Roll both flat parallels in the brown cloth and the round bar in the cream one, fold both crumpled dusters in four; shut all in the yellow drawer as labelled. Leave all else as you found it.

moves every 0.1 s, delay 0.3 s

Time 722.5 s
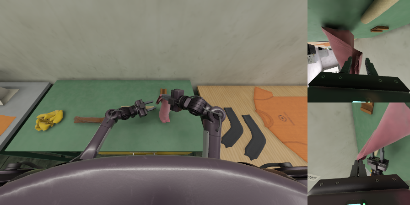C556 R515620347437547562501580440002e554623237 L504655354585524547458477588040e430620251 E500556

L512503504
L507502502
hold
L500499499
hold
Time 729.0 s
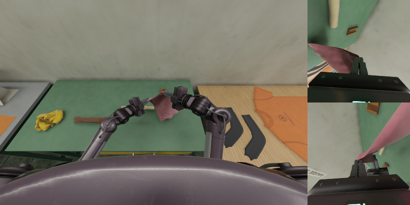C556 R517612347438541567495583445002e554623237 L491637353557532575468424557003e423619229 E500556

R503496498502501500500 L492482495505495511500
R503496499 L493481495505496511500
R503496499 L493480495505496512500
R503497499501501500500 L494480496505495512500
R503498499502501500500 L494479496505495511500e507502497
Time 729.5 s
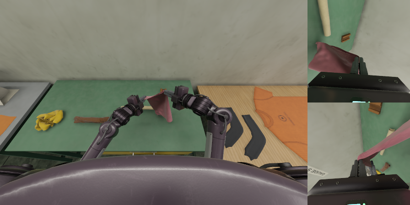C556 R518610347439539568494584447002e553623236 L487626351541536584483413546003e422618225 E500556

R503498499 L495478495506495511500
R503498499501502499500 L495477494506495511500
R503498499501502499500 L495477495505495511500
R503499499501501500500 L496478495505496510500
R504499500501501500500 L497486497503497506500
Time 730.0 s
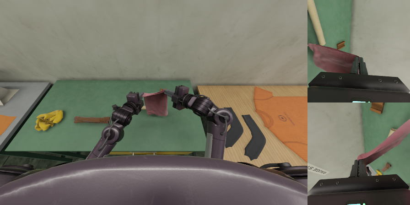C556 R518609347439538570494586449002e553623235 L484615348526536590499407537003e425619224 E500556

R504500500
hold
L498498499
hold
hold
